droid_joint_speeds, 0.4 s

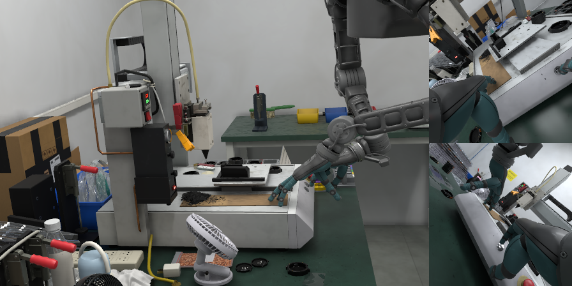R joints -7 10 -82 82 -75 -74 87, 217 65 103, 50 -13 -85, 84 29 45, 34, tips 15 13 124, 16 80 125, 6 44 74, -10 40 66. L joints -34 28 -14 117 7 -44 13, 293 226 120, -7 2 -100, -96 26 7, 96, tips 16 28 116, 25 -131 109, 4 -153 102, -16 -126 112. Torso joints 568. Base. Camera 617 1533 629, -5 -97 -24, -99 7 -7

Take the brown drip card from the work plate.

[0.00, 0.00, 0.00, 0.00, 0.00, 0.00, 0.00, 0.64, 0.000, 0.000, 0.000, 0.000, 0.000, 0.000, 0.000, 0.000, 0.000, 0.000, 0.000, 0.000, 0.24, -0.06, -0.06, 0.00, 0.01, -0.24, -0.02, 0.00, 0.000, 0.000, 0.000, -0.002, 0.012, 0.010, 0.000, 0.000, 0.000, 0.000, 0.000, 0.000, 0.000, 0.000, 0.000, 0.000]
